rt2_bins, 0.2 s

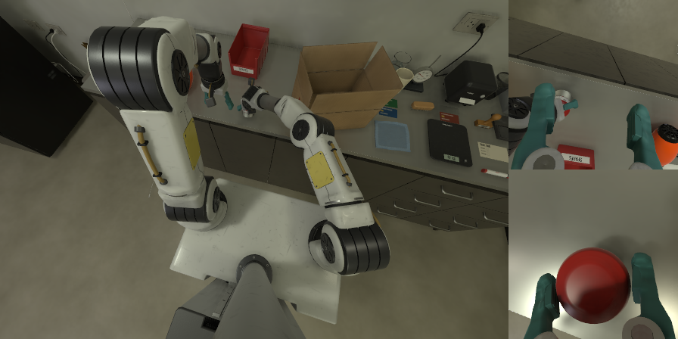R 582 212 892, 46 26 -85, 49 -87 0, 72. L 417 264 1079, 0 0 -100, 0 100 0, 72. Camera -1 18 1609, 37 10 -92, 27 -96 0

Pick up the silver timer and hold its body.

0 128 128 128 128 128 128 142 128 128 128 128 128 128 0
